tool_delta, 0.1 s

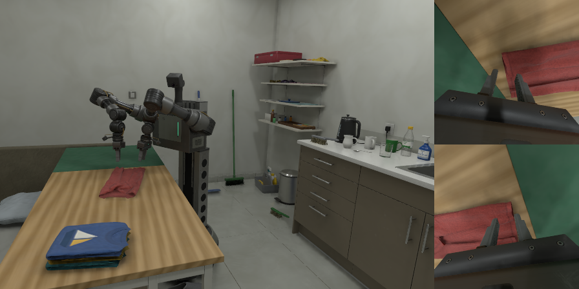R -621 516 1818, 1 100 -5, -18 5 98, 34. L -475 514 1841, -21 98 1, -25 -4 -97, 38. Base. Camera 592, 1 21 98, 100 -4 0

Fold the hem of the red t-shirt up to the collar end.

R497502526503500501500 L509497525497500501500 B500500500
